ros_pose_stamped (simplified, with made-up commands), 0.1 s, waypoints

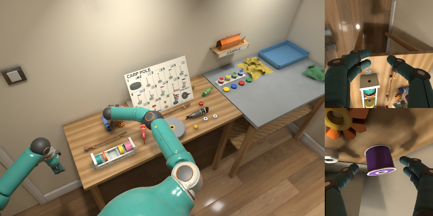R 788 -225 37, 58 -43 -69, 69 71 14, 84, tips 0 -49 146, 12 47 147, -12 57 147. L 533 195 122, 21 -5 -98, 98 -1 21, 31, tips 0 25 145, 12 -23 146, -12 -23 147. Base. Camera -224 57 1151, 59 -34 -73, -50 -87 0
right_pose: {position: {x: 0.7878, y: -0.2254, z: 0.0372}, orientation: {x: 0.369, y: 0.842, z: -0.085, w: 0.385}}
right_gripper: {position: 0.0840}
right_thumb: {thumb_x: 0.0000, thumb_y: -0.0488, thumb_z: 0.1456}
right_index: {index_x: 0.0115, index_y: 0.0475, index_z: 0.1469}
right_middle: {middle_x: -0.0115, middle_y: 0.0571, middle_z: 0.1468}
left_pose: {position: {x: 0.5325, y: 0.1947, z: 0.1224}, orientation: {x: 0.710, y: 0.696, z: 0.059, w: 0.093}}
left_gripper: {position: 0.0305}
left_thumb: {thumb_x: 0.0000, thumb_y: 0.0246, thumb_z: 0.1455}
left_index: {index_x: 0.0115, index_y: -0.0230, index_z: 0.1463}
left_middle: {middle_x: -0.0115, middle_y: -0.0231, middle_z: 0.1466}
base: {forward: 0.0000, left: 0.0000, turn_left: 0.000}

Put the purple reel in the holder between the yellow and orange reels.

right_pose: {position: {x: 0.7878, y: -0.2257, z: 0.0376}, orientation: {x: 0.369, y: 0.842, z: -0.085, w: 0.385}}
right_gripper: {position: 0.0673}
right_thumb: {thumb_x: 0.0000, thumb_y: -0.0338, thumb_z: 0.1456}
right_index: {index_x: 0.0115, index_y: 0.0295, index_z: 0.1469}
right_middle: {middle_x: -0.0115, middle_y: 0.0570, middle_z: 0.1467}
left_pose: {position: {x: 0.5325, y: 0.1946, z: 0.1221}, orientation: {x: 0.710, y: 0.696, z: 0.059, w: 0.093}}
left_gripper: {position: 0.0308}
left_thumb: {thumb_x: 0.0000, thumb_y: 0.0248, thumb_z: 0.1452}
left_index: {index_x: 0.0115, index_y: -0.0233, index_z: 0.1464}
left_middle: {middle_x: -0.0115, middle_y: -0.0234, middle_z: 0.1467}
base: {forward: 0.0001, left: -0.0005, turn_left: 0.000}
